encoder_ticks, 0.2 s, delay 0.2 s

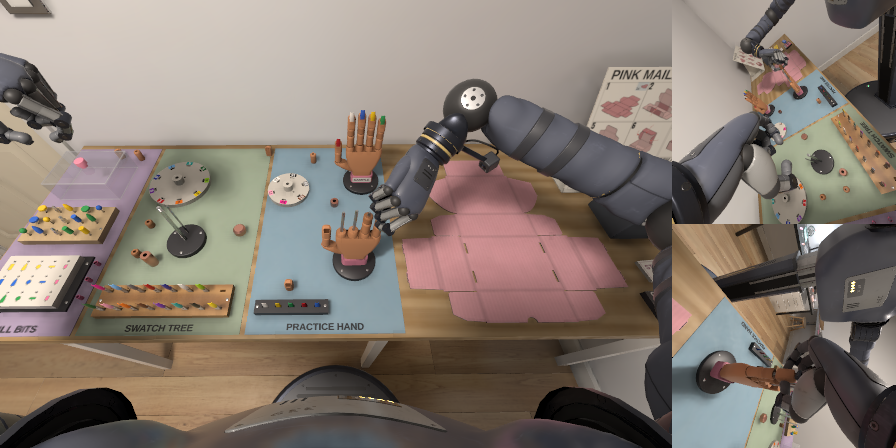R joints 70 44 -72 103 126 -82 -127, 415 -71 182, 12 61 -79, -98 20 0, 4, tips 15 34 105, 18 59 106, 7 45 63, -10 43 57, -22 41 52. L joints 84 77 -59 87 124 -101 -64, 439 410 323, 0 0 -100, -9 100 0, 14, tips 17 -26 106, 17 -68 108, 7 -44 74, -10 -40 66, -21 -39 60. Torso joints 693. Base. Head 0 56. Camera 120 1 590, 56 0 -83, 0 -100 0
2845,2552,1228,3217,3485,1117,603,4,15,34,105,18,59,106,7,45,63,-10,43,57,-22,41,52,3000,2922,1373,3042,3455,901,1319,14,17,-26,106,17,-68,108,7,-44,74,-10,-40,66,-21,-39,60,693,0,0,2048,2047,2686

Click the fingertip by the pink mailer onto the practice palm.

2836,2550,1224,3210,3479,1117,593,0,20,51,96,22,43,97,7,45,63,-10,43,57,-22,42,51,3001,2918,1373,3039,3453,900,1321,15,17,-27,106,17,-68,108,7,-44,74,-10,-40,66,-21,-39,60,692,0,0,2048,2047,2685
